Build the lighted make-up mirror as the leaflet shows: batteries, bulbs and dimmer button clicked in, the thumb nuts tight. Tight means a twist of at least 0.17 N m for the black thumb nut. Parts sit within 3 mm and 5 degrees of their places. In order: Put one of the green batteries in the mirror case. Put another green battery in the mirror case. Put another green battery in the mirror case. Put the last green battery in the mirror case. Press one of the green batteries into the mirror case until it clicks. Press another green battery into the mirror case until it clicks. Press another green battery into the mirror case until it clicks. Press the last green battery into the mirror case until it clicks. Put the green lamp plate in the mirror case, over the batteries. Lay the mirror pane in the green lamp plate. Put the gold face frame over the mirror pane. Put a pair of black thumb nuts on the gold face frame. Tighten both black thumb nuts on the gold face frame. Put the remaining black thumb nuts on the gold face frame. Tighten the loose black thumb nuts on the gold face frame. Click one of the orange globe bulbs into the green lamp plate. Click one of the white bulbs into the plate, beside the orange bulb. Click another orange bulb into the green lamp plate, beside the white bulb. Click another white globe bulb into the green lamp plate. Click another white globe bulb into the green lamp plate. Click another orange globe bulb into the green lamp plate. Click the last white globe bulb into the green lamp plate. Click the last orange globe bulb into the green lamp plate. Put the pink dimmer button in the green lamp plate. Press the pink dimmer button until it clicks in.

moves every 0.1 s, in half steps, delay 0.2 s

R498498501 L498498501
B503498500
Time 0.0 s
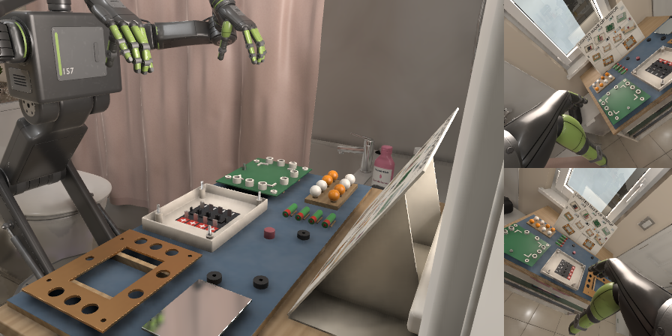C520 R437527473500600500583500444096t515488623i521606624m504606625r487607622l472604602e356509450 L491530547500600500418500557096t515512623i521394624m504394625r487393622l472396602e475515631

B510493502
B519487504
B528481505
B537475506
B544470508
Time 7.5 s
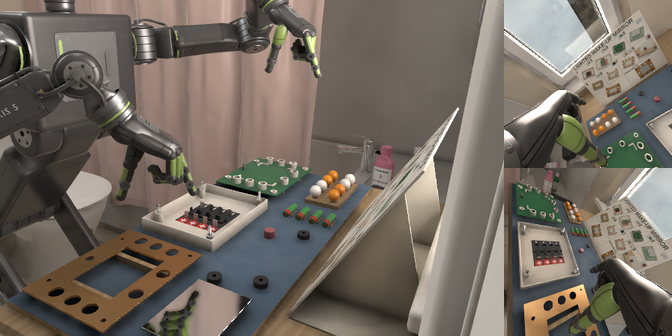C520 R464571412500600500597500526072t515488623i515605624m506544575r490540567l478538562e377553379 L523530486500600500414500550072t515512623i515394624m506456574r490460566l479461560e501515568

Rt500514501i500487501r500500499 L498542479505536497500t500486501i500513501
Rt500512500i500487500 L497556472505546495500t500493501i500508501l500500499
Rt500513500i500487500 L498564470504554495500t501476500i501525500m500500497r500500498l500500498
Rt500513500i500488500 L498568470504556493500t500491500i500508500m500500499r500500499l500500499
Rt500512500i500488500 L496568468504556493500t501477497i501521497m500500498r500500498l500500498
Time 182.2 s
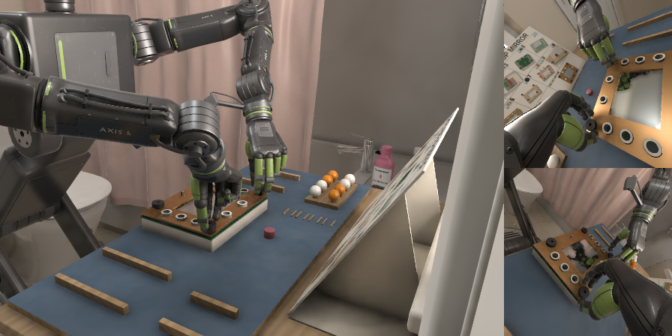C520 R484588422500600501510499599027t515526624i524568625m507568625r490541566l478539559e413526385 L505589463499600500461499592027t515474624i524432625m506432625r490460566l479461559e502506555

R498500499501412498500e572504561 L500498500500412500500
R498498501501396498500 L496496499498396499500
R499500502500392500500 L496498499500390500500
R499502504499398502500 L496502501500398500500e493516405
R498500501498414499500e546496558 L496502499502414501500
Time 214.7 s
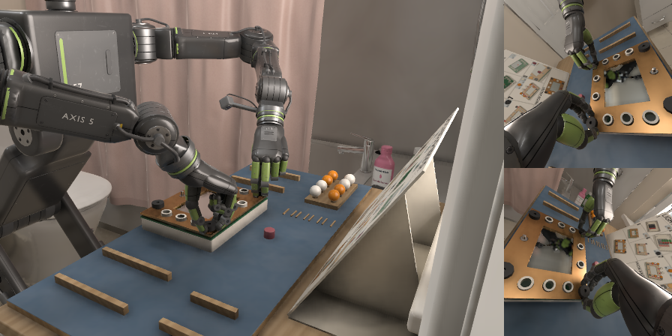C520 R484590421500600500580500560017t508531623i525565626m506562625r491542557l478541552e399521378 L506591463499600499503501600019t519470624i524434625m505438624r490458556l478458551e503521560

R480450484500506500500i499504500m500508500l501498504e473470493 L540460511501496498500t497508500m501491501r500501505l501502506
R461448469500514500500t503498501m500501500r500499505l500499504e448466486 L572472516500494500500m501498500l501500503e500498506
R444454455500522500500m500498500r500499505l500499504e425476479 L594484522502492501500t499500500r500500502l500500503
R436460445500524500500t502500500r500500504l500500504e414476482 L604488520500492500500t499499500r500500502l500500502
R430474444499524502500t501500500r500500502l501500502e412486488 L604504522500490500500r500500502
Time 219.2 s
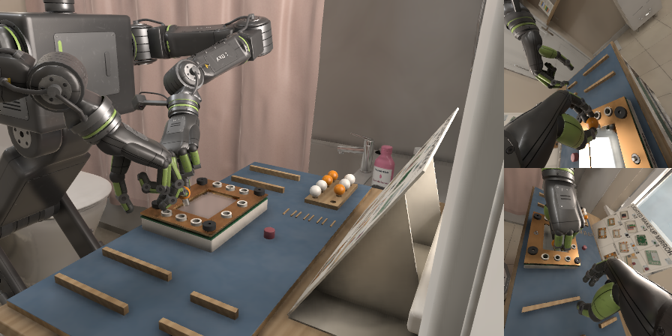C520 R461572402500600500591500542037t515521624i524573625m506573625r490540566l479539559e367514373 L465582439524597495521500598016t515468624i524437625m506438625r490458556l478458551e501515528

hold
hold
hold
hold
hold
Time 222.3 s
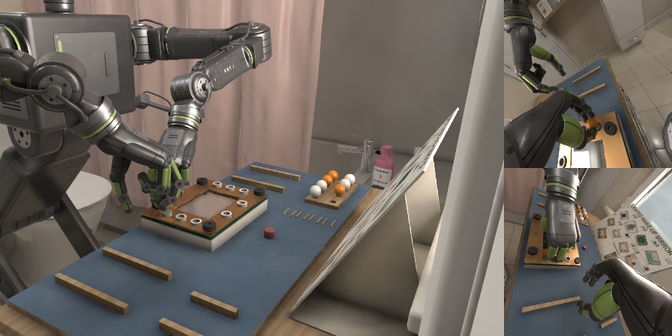C520 R461572402500600500591500542037t515521624i524573625m506573625r490540566l479539559e367514373 L460587437500600499525500597016t515468624i524437625m506438625r490457556l478458550e501519526

L499530504e498514491
L499534504i498511497e498516493
L501538504e499518496
hold
hold
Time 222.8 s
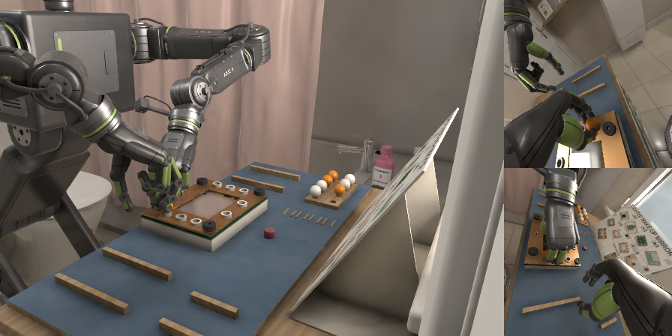C520 R461572403500600500591500542037t515521624i524573625m506573625r490540566l479539559e368513373 L460588436500600498525502597016t515470624i524438624m505440624r490457556l478458550e501520526

L501536504
hold
L501526504
L501508504
L501496504t503478493m501508497
L499488504
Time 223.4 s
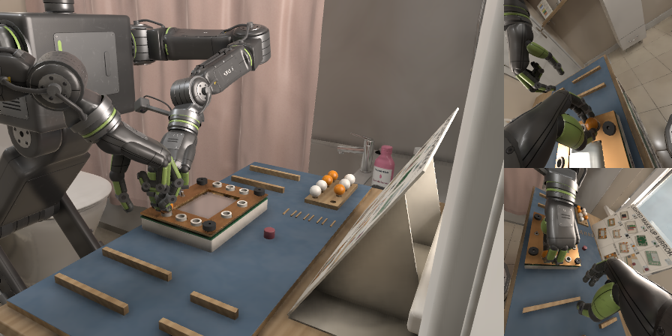C520 R461572402500600500591500542037t515521624i524573625m506573625r490540566l479539559e367514373 L460588436500600499525501597016t515469623i524438625m505439624r490457556l478458550e501519526

L499486504
L497486503
Lt501480493m499510495
hold
hold
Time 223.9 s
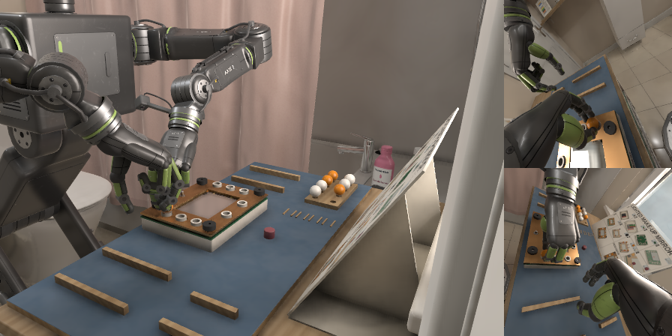C520 R461572402500600500591500542037t515521624i524573625m506573625r490540566l479539559e367514373 L460587437500600500525500597016t516468624i524437625m506437626r490457556l478458550e501518526

L499490502t501490497i499505498m500506497
L499492502t500501500i500498500m501499501
L499494502t500508502i501492502m501494502
L501488504t500510501i501491501m501492501
L516484511500498500500t500513501i500488501m500488501r500501502l500501501
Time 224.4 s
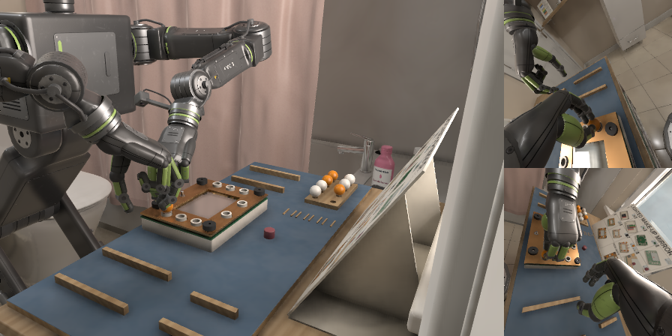C520 R461572402500600500591500542037t515521624i524573625m506573625r490540566l479539559e367514373 L460585437500600499525501597010t515464623i523439624m506439625r490457556l478458550e501517526

L532486521500494500500t500512501i500490500m500489500r500503503l501502505
L555492534500490500500r500502506l500501504
L576496542500488500500r500501504l501501506e510492561
L587498547500486500500t500502500
L591498548500486500500r500500502l501501503
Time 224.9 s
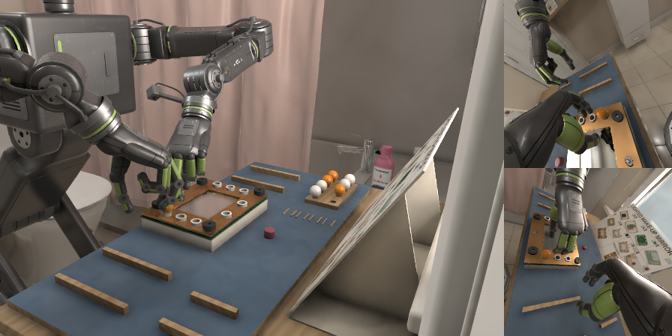C520 R461572402500600500591500542037t515521624i524573625m506573625r490540566l479539559e367514373 L469582441500600500520500598041t515480625i524425625m506425626r490460561l478460555e502516533

L588500549502486501500r500500502l500500502
L586498549500486500500r500500502
L588498549500486500500r500500502l500500501
L589500547500486500500r500500502e496506551
L589500547500486500500r500500502e495502540
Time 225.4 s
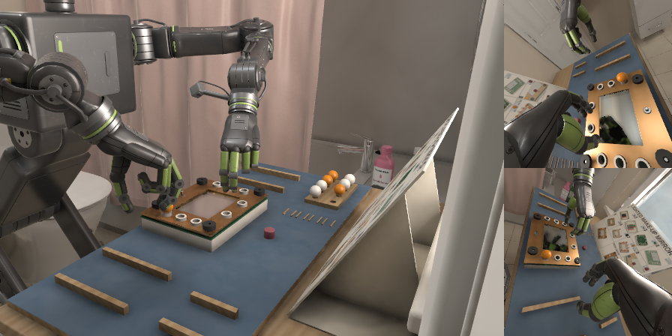C520 R461572402500600500591500542037t515521624i524573625m506573625r490540566l479539559e367514373 L496582455500600500505500600042t515482625i524425625m506424626r490460564l478460559e504517554

L589498547500488500500
L588498549500488500500
L586498549501486498500
L587498547501486498500
L587500547500486500500
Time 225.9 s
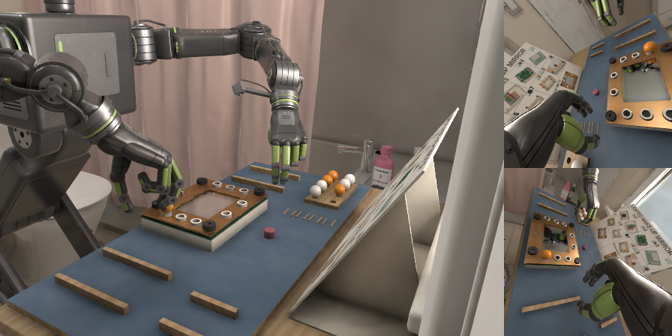C520 R461572402500600500591500542037t515521624i524573625m506573625r490540566l479539559e367514373 L518583466499600499494500600042t515482625i524425625m506424626r490460566l478461559e502519562

L578514542500488500500e498512508
L563528534500490500500e501514498
L538536521501494498500
L512534508
L501520502
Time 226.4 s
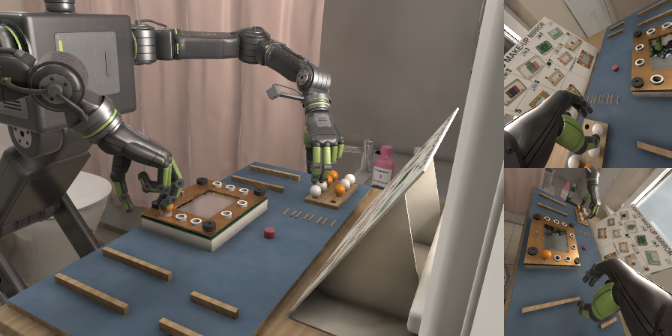C520 R461572402500600500591500542037t515521624i524573625m506573625r490540566l479539559e367514373 L539587476499600500483500599042t515482625i524425625m506424626r490460566l478461559e502523566

hold
hold
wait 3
L496498499
hold
hold
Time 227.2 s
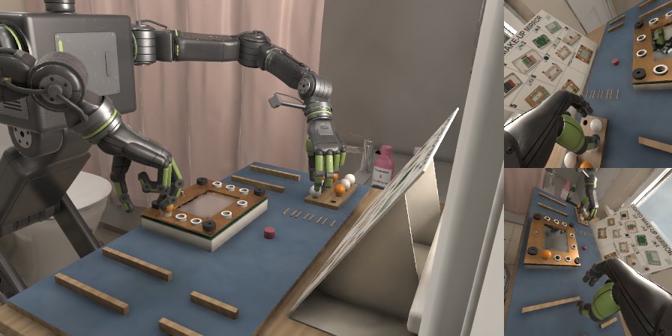C520 R461572402500600500591500542037t515521624i524573625m506573625r490540566l479539559e367514373 L540591477500600500483500599042t515482625i524425625m506424626r490460566l478461559e502525566

hold
L497508503t500488500i500512500m500512500
L497518503
L499520504t500488500i500512500m500512500
L499512502t500494499i500503499m500503499
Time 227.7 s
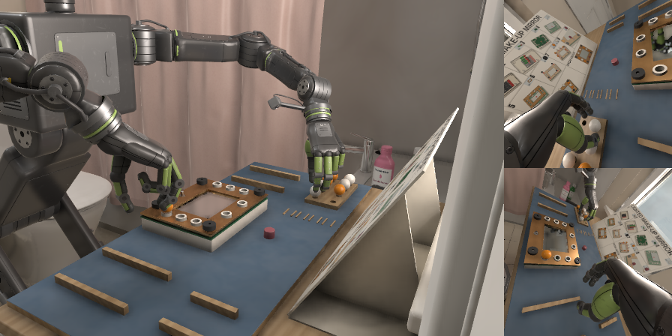C520 R461572402500600500591500542037t515521624i524573625m506573625r490540566l479539559e367514373 L539593477500600500483500599025t515473625i524433626m506433626r490460566l478461559e502526566

Lt500501500i500503500m500503500
L498504501t500493497i499505498m500504498r500500499
Lt501484495i499509498m500508497r500500497l500500497
Lt502477492i498510496m500510495l501500497
L499496504r500500497
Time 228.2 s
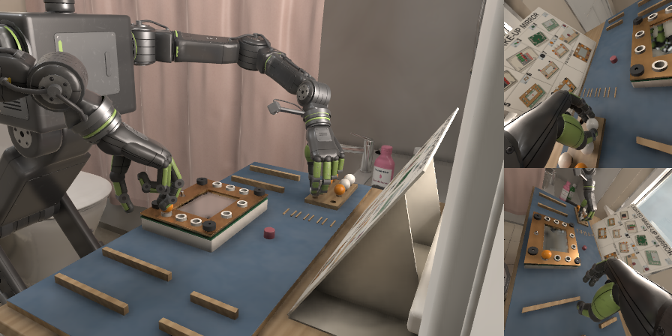C520 R461572402500600500591500542037t515521624i524573625m506573625r490540566l479539559e367514373 L539595476500600499483501599016t515470624i524438625m506438625r490460565l478461559e502527565

L499488504i498510497m499511496r500500497l501499498
L498470501l500500498
L491452495t503479493m499512495r500500497l500500498
L468442481501504498500r500500497l500500498e502466501
Re502494501 L441446465502510494500e502460494
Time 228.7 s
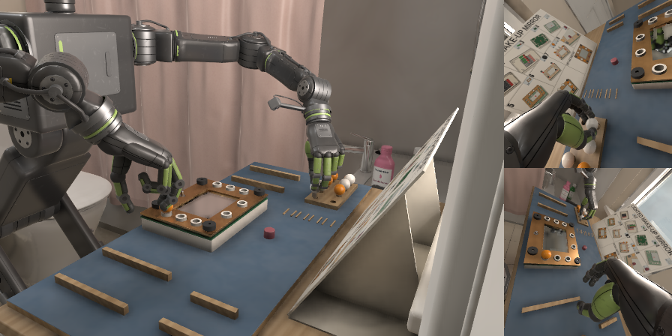C520 R461572402500600500591500542037t515521624i524573625m506573625r490540566l479539559e367514373 L539589476500600500483500599015t515468624i524438625m506437626r490460561l479460555e502525566

L420466451502514492500t503480493r500499497l500499498
L405490445502514492500
L404496442501514490500
L404498442499516489500t502481493m500511495r499499499l500499499e506480454
L403498444498516491500
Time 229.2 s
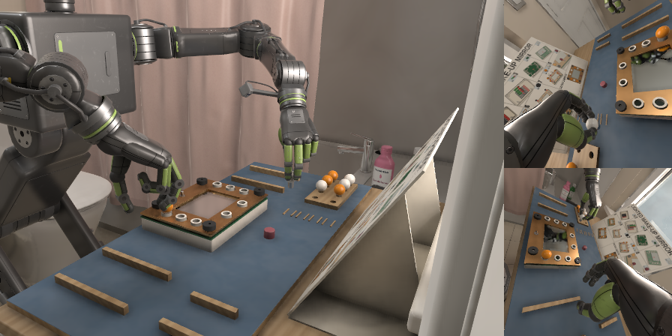C520 R461572402500600500591500542037t515521624i524573625m506573625r490540566l479539559e367513373 L518582464508600501494500600015t515468624i524438625m506437626r490459557l478459552e503517561

L402496442500516492500
L403498444500516492500t502482494r500498499
L404498442498516491500
L403500444498516491500e497494427
L403498444499516489500
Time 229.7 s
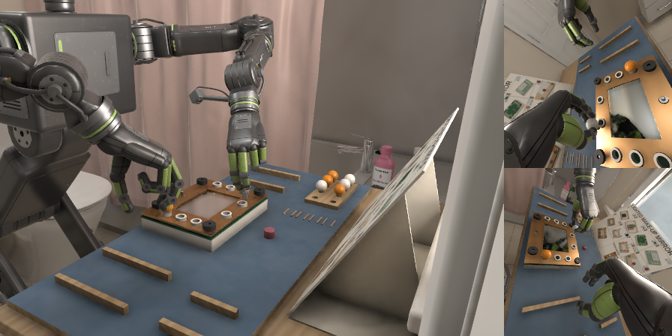C520 R461572402500600500591500542037t515521624i524573625m506573625r490540566l479539559e367513373 L495582450516599499508500600015t515468624i524438625m506437626r490457556l478458551e504514549

L407498445499516489500
L412498449496514491500
L431502462497510495500
L456506478499508498500
L480504490499504498500
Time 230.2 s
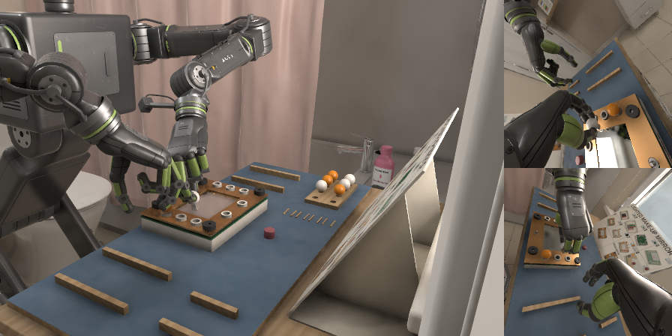C520 R461572402500600500591500542037t515521624i524573625m506573625r490540566l479539559e367513373 L470582434524597494522500598015t515468624i524438625m506437626r490457556l478458551e501515528

hold
L499498504
hold
hold
hold
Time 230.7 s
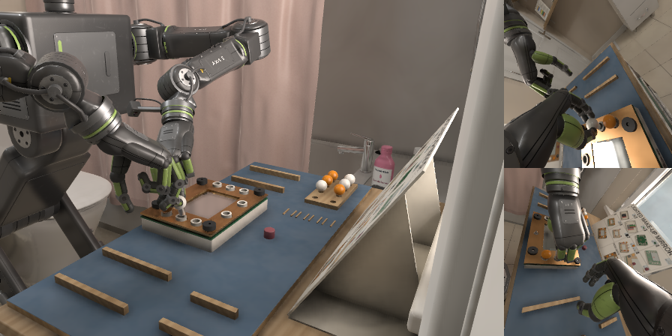C520 R461572402500600500591500542037t515521624i524573625m506573625r490540566l479539559e367513373 L466583432525597494524500597015t515468624i524438625m506437626r490457556l478458551e500516522

hold
L501498504
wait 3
L498500501
L495500503
L495502503
L497504503
